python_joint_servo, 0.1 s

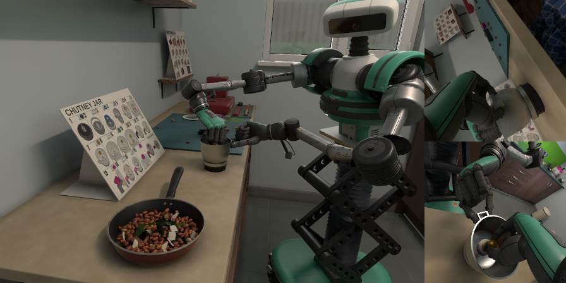R joints 87 16 -77 49 111 -94 -95, 552 -49 888, 0 0 -100, -63 78 0, 4, tips 15 33 124, 16 61 125, 6 44 71, -10 40 63, -21 39 57. L joints 57 37 -84 123 -18 -50 -4, 484 -51 893, 95 3 -31, -3 100 1, 12, tips 15 -29 124, 15 -66 125, 6 -45 62, -10 -43 56, -22 -42 51. Torso joints 226. Base. Camera 800 934 1244, -22 -92 -32, -97 22 3
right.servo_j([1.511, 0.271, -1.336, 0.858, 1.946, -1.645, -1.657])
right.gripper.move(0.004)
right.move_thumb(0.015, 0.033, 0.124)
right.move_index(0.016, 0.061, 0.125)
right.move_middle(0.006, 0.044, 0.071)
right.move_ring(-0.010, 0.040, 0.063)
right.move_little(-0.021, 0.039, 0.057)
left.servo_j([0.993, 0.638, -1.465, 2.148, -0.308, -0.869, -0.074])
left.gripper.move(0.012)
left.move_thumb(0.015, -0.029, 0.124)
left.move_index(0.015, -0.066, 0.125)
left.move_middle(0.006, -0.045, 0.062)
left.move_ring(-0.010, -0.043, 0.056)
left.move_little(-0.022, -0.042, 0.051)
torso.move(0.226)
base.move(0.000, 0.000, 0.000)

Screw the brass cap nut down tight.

right.servo_j([1.510, 0.273, -1.334, 0.862, 1.945, -1.639, -1.650])
right.gripper.move(0.000)
right.move_thumb(0.017, 0.051, 0.118)
right.move_index(0.018, 0.046, 0.120)
right.move_middle(0.006, 0.044, 0.069)
right.move_ring(-0.010, 0.040, 0.061)
right.move_little(-0.020, 0.040, 0.055)
left.gripper.move(0.000)
left.move_thumb(0.019, -0.063, 0.108)
left.move_index(0.022, -0.030, 0.108)
left.move_middle(0.006, -0.044, 0.063)
left.move_little(-0.021, -0.041, 0.051)
